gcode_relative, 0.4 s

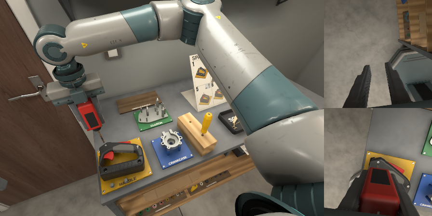R 525 45 208, 1 0 -100, 5 -100 0, 42. L 440 328 164, 1 0 -100, -2 -100 0, 29. Base. Head -24 44. Camera 129 -31 596, 65 -29 -70, -41 -91 0

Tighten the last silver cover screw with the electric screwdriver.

T1 G91 G1 X1.3 Y0.0 Z-4.2 A0.0 B0.0 C0.0 S31.6
T2 G91 G1 X1.0 Y0.2 Z-0.5
